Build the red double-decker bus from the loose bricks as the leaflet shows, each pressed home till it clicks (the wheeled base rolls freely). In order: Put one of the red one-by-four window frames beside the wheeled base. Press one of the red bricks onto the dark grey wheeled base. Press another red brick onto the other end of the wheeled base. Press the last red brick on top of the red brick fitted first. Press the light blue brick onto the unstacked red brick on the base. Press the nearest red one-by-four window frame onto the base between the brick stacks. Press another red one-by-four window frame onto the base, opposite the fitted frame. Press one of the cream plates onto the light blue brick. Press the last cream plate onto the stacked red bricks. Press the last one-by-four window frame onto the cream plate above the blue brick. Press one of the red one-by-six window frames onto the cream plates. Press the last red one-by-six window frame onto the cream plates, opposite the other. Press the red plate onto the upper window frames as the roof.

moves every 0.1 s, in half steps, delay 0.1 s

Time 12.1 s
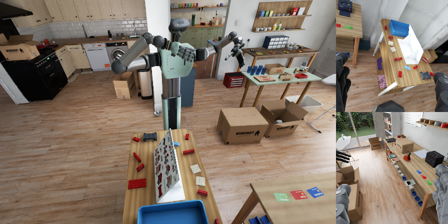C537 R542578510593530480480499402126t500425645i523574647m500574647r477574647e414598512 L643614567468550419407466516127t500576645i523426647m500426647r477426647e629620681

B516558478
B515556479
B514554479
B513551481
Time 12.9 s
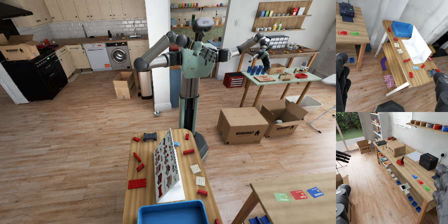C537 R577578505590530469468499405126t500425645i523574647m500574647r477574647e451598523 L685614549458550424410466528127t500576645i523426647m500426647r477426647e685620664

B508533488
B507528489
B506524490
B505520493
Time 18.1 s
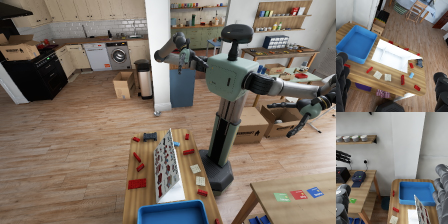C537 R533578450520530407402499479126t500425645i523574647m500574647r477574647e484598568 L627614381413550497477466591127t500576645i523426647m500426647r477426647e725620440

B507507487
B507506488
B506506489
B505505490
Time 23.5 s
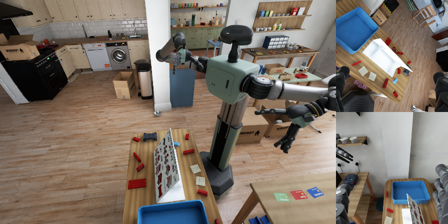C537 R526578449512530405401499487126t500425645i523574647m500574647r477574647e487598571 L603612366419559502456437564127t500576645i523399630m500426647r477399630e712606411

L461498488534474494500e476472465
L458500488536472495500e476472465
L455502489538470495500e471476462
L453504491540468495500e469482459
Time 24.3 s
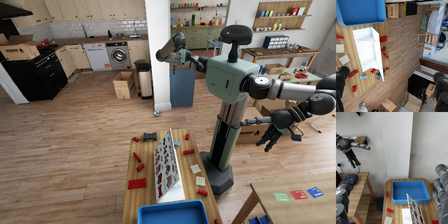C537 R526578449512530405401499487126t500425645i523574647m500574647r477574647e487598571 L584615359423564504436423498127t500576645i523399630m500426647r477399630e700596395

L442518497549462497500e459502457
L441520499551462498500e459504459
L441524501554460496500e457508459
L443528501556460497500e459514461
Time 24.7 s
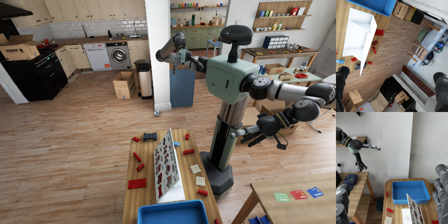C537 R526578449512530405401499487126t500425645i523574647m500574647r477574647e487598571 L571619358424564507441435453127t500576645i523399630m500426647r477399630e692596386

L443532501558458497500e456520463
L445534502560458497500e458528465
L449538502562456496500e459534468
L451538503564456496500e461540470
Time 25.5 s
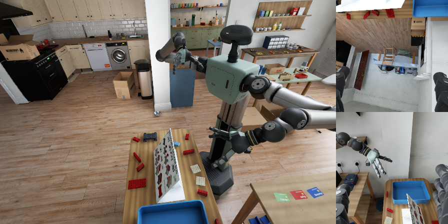C537 R526578449512530405401499487126t500425645i523574647m500574647r477574647e487597571 L547637357420558515492514401127t500576645i523399630m500426647r477399630e675608372

L470552498569454493500e473558491
L474554497569454493500e478558496
L478554496568454495500e482558499
L483556495569454493500e487558504
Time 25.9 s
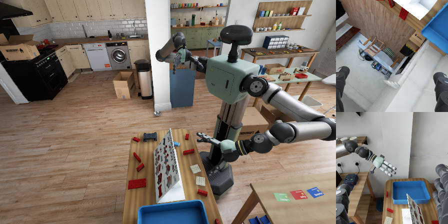C537 R526578449512530405401499487126t500425645i523574647m500574647r477574647e487597571 L539649356418554516526561425127t500576645i523399630m500426647r477399630e670619370

L489558494569452493500e489558506
L493558493567452493500e492558511
L498562491566454495500
L502560490564456494500
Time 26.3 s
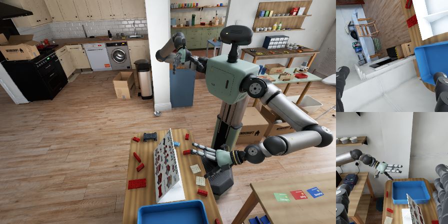C537 R526578449512530405401499487126t500425645i523574647m500574647r477574647e487597571 L537662354415551513548585478127t500576645i523399630m500426647r477399630e668632372

L508564489562456494500
L510560490560456493500
L516560491558458493500
L518560489554458494500
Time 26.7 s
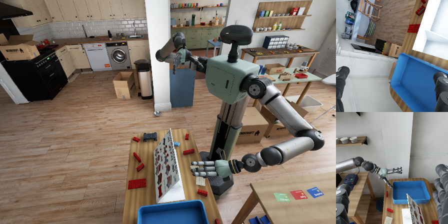C537 R526578449512530405401499487126t500425645i523574647m500574647r477574647e487597571 L538676351414550508549579535127t500576645i523399630m500426647r477399630e669642376

L522558490552460496500
L524558490550460495500e510534524
L526554491545462497500e510528522
L526550493542466496500e510526522
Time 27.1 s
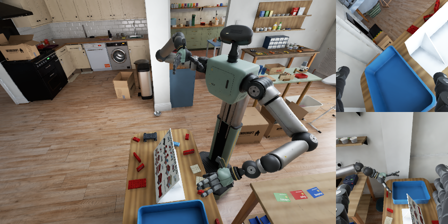C537 R526578450512530405401499487126t500425645i523574647m500574647r477574647e487597571 L543690348414551502534554577127t500576645i523399630m500426647r477399630e671651382

L527550495540468495500e510524522
L528544493535470497500e510522520
L527542495531472498500e510520520
L525536495529474497500e509518518
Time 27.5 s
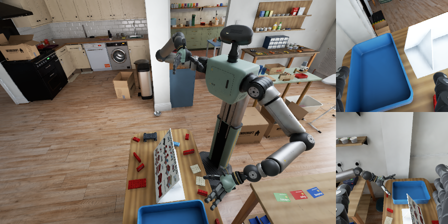C537 R526578450512530405401499487126t500425645i523574647m500574647r477574647e487598571 L549701346416554496513527595127t500576645i523399630m500426647r477399630e674656387

L525530499525478499500e507514516
L523526498521480498500e507512516
L518522499516484499500e504510513
L514518501515488499500e502508509
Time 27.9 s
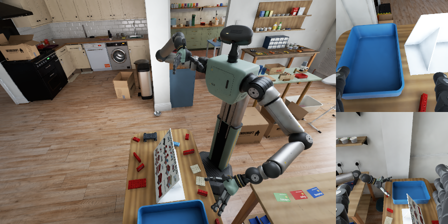C537 R526578449512530405401499487126t500425645i523574647m500574647r477574647e487597571 L554709345418556492496508600127t500576645i523399630m500426647r477399630e676659391

L512512500511490498500e503506507
L508508502506494499500e501504504
L504502503
L502500502500498500500
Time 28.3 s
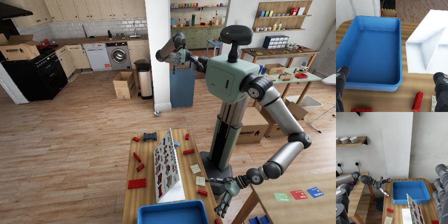C537 R526578449512530405401499487126t500425645i523574647m500574647r477574647e487598571 L557712344419557491489500599127t500576645i523399630m500426647r477399630e677660392

L502498502
hold
hold
hold
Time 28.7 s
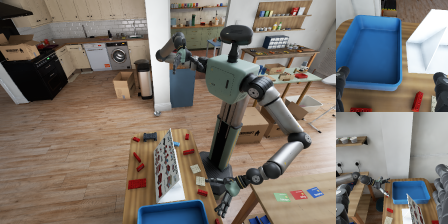C537 R526578450512530405401499487126t500425645i523574647m500574647r477574647e487597571 L557713344419557490488500599127t500576645i523399630m500426647r477399630e677661393

hold
L501494504
hold
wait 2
L513506486t500497500m500503500
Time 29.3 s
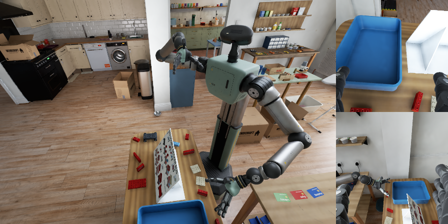C537 R526578450512530405401499487126t500425645i523574647m500574647r477574647e487597571 L557712345419557490488500599127t500576645i523399630m500426647r477399630e678660393

L522516470t500493500m500507500
L529530455t500490500m500510500
L535544448t500489500m500511500
L532558451t500490500m500511500
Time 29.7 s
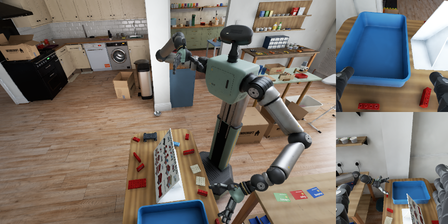C537 R526578450512530405401499487126t500425645i523574647m500574647r477574647e487597571 L562717337419557490488500599116t500568645i523399630m500434647r477399630e677660392

L528570459t500492500m500511500
L520576469t500494500m500511500
L512576480t500495500m500504500
L506562491t500494499m500504500
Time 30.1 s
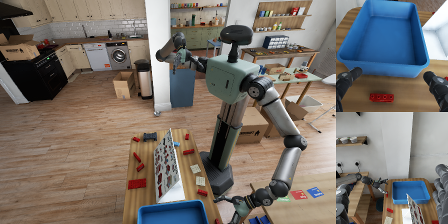C537 R526578449512530405401499487126t500425645i523574647m500574647r477574647e487597571 L567734329419557491488499599094t500559646i523399630m500447647r477399630e671663390

L502546498t500493499m500503500
L502524502t500501500i500499499m500506500r500499499
Lt500491501i500501501m500521499r500501501
Lt500501500i500499499m500501500r500499499
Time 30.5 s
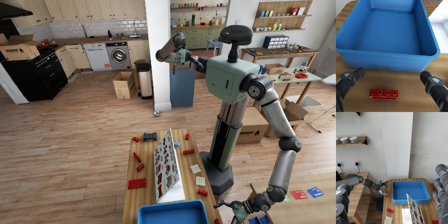C537 R526578449512530405401499487126t500425645i523574647m500574647r477574647e487597571 L567742328419557490488500599086t500555645i523399631m500452647r477399631e666666390

Lt500497500
L502502500t500498499i500498498r500498498
L509526494t500498499
L516552489
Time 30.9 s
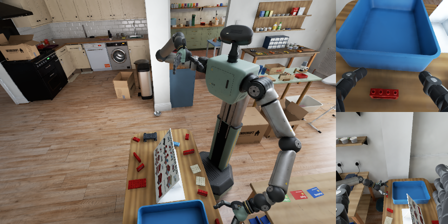C537 R526578450512530405401499487126t500425645i523574647m500574647r477574647e487597571 L568743327419558490488500599082t500551645i523399631m500453647r477399631e665666390

L518560489498498500500i500497497r500497497
L514554489
L509546496500498500500
L502536498
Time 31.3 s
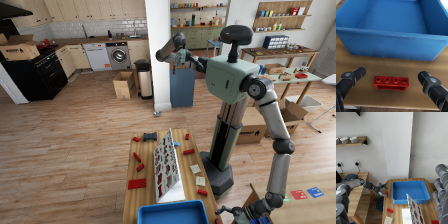C537 R526578449512530405401499487126t500425645i523574647m500574647r477574647e487597571 L571756325419557490487500599081t500550645i523399631m500452647r477399631e658669389

L500526502
L502516502
L502508502
hold
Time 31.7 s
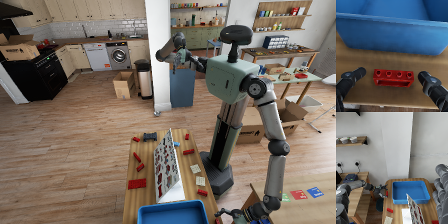C537 R526578449512530405401499487126t500425645i523574647m500574647r477574647e487597571 L571762325419558489487500599081t500550645i523399631m500452647r477399631e651670388

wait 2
L501498504t500497500i500498498m500503500r500498498
L499500506500500502500t500495500m500504500
Lm500504500
Lm500505500
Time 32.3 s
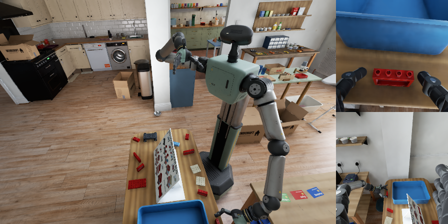C537 R526578449512530405401499487126t500425645i523574647m500574647r477574647e487597571 L571762325419557489487500599078t500549645i523400632m500454647r477400632e651671388

Lt500498500m500505500
L502498502t500498500m500505500
Lt500498500m500505500
Lt500496500m500505500
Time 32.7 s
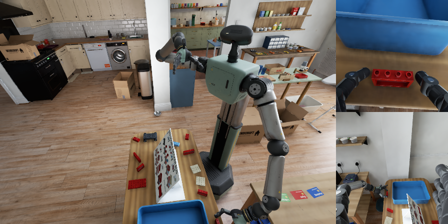C537 R526578449512530405401499487126t500425645i523574647m500574647r477574647e487597571 L571762325418557489487500599070t500546645i523400632m500459647r477400632e650671389

Lt500495500m500505500
Lt500495500m500505500
Lt500495500m500505500
L502494502t500495500m500509499
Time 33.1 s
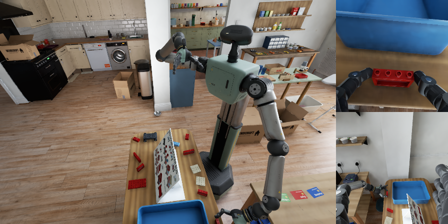C537 R526578449512530405401499487126t500425645i523574647m500574647r477574647e487597571 L571762325418557489487500599062t500542645i523400632m500463647r477400632e650671388

L501474504t500484498i500501500m500525494r500501500
L502450509500502500500t500473494i500503503m500539486r500503503
L509428526500510500500t500471493i500506505m500541484r500506505e569476501
L518422546500518500500t500469492i500505504m500542483r500505504e576464498
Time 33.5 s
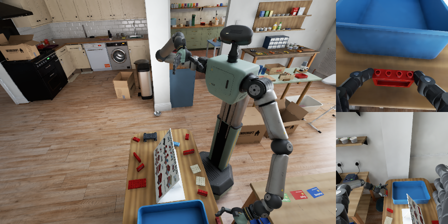C537 R526578449512530405401499487126t500425645i523574647m500574647r477574647e487597571 L571755326418557490488500599058t500541645i523404635m500466646r477404635e656670389

L523434570500528500500i500506504r500506504
L527452583500534500500i500505503r500505503
L528468587500536500500i500503502r500503502
L528480585500536500500i500505503r500505503
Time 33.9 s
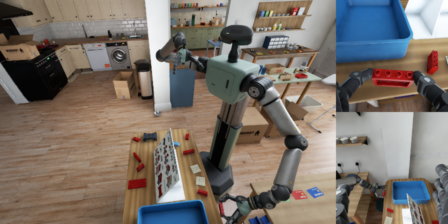C537 R526578450512530405401499487126t500425645i523574647m500574647r477574647e487597571 L576743341418557507509500600057t500540645i523410639m500466646r477410639e671662389

L528484579500536500500i500506503r500506503
L528486577500536500500
L526490574500536500500
L526492574502536500500i500505502r500505502
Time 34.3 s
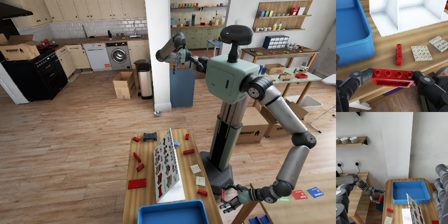C537 R526578449512530405401499487126t500425645i523574647m500574647r477574647e487598571 L582740358423558528535500594057t500540645i523416642m500466646r477416642e677655388

L524492574502536500500
L525494572500536500500i500505502r500505502
L525494572500536500500
L524494574500536500500
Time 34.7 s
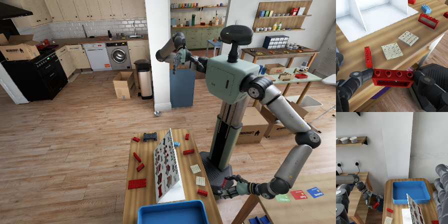C537 R526578449512530405401499487126t500425645i523574647m500574647r477574647e487598571 L588738374434557548559500581057t500540645i523421644m500466646r477421644e677650384

L524496574500534500500
L524496574500534500500
L526496578500536498500
L525494580498536498500
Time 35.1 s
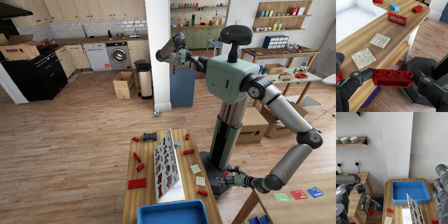C537 R526578449512530405401499487126t500425645i523574647m500574647r477574647e487597571 L593738390448557564578500563057t500540645i523422645m500466646r477422645e676647382

L528496585498536500500
L530496589500534500500
L531498594500532500500
L529500591500530500500
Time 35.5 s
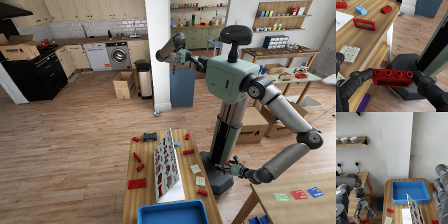C537 R526578449512530405401499487126t500425645i523574647m500574647r477574647e487597571 L599737409467558575591500540057t500540645i523422645m500466646r477422645e675646381

L524502574500522500500
L516504552500512500500
L510502531
L504500511
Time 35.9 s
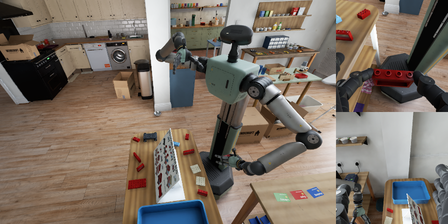C537 R526578450512530405401499487126t500425645i523574647m500574647r477574647e487597571 L604738423478558579596500527057t500540645i523422645m500466646r477422645e675647382

hold
hold
hold
B495496502
B486488505
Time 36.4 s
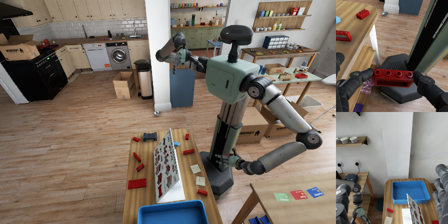C537 R526578449512530405401499487126t500425645i523574647m500574647r477574647e487598571 L604738423478558579596500527057t500540645i523422645m500466646r477422645e675647382

B476479509
B469472513
B461466516
B456462517
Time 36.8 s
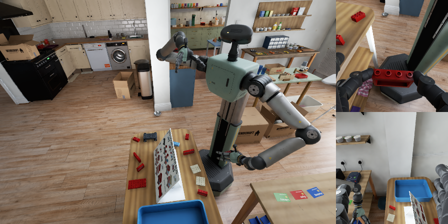C537 R531578458514530406401499485126t500425645i523574647m500574647r477574647e489598580 L609738434476557578595500530057t500540645i523422645m500466646r477422645e682647395

B454459518
B453458519
B454459519
B457462518
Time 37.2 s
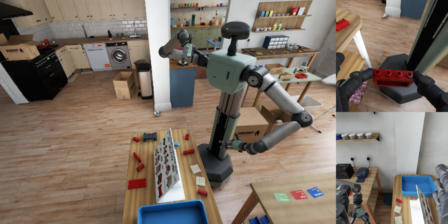C537 R541578480520530407402499479126t500425645i523574647m500574647r477574647e492598597 L620738460471558577594500535057t500540645i523422645m500466646r477422645e695647424

B462466516
B468472513
B476479509
B485487506
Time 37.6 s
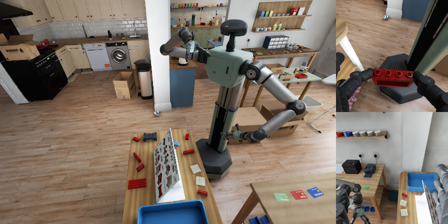C537 R548577499524530408403499474126t500425645i523574647m500574647r477574647e493598613 L629738483468558575592500540057t500540645i523422645m500466646r477422645e704647450

hold
B501495502
B503487503
B504476507
